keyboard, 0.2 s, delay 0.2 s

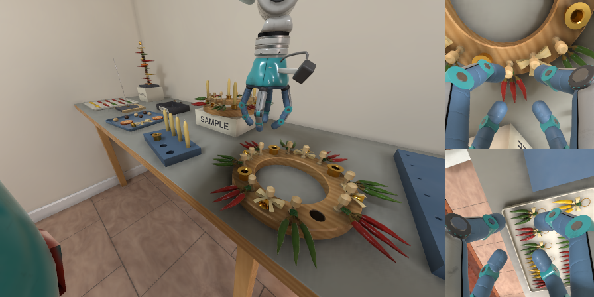R 426 -11 -71, -1 100 -1, 98 1 -18, 40, tips 0 -27 123, 26 0 123, 0 27 123, -27 0 123. L 91 110 327, 2 100 3, -42 4 -91, 40, tips 0 27 123, 27 0 123, 0 -27 123, -27 0 123. Base. Head 38 29. Camera 234, 0 48 88, 100 0 0

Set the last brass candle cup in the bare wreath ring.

L> a49 r7 w20 q5
